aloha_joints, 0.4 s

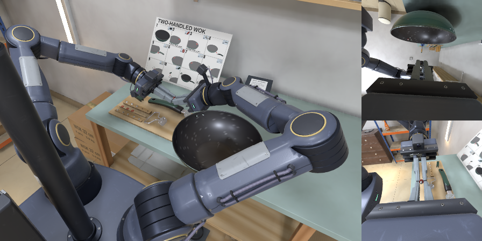R joints 38 45 61 106 3 39 99, 447 0 202, 0 87 -49, 100 0 0, 11. L joints 44 47 57 107 21 43 -103, 447 30 201, 0 -95 -30, 100 0 -1, 8. Torso joints 528. Base. Camera -153 -374 746, 63 38 -67, 52 -85 0
[0.776, 0.817, 1.002, 1.862, 0.368, 0.756, -1.804, 0.07, 0.655, 0.780, 1.060, 1.845, 0.047, 0.682, 1.732, 0.10, 0.528, 0.000, 0.000, 0.000]

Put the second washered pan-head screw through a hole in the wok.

[0.775, 0.817, 1.002, 1.862, 0.368, 0.757, -1.804, 0.05, 0.655, 0.778, 1.060, 1.844, 0.047, 0.684, 1.733, 0.16, 0.528, 0.000, 0.000, 0.000]
